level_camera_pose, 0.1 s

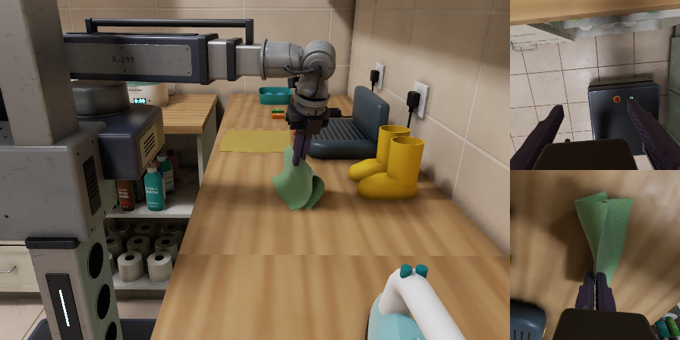R 99 319 821, -8 95 31, -97 0 -25, 2. L -674 331 1251, 0 100 0, 100 0 -1, 80. Camera 1260, 0 39 92, 100 0 0
R525580455492595531403500475002 L332583563500600500600500499080

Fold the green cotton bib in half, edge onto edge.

R526580456492595531403500476000
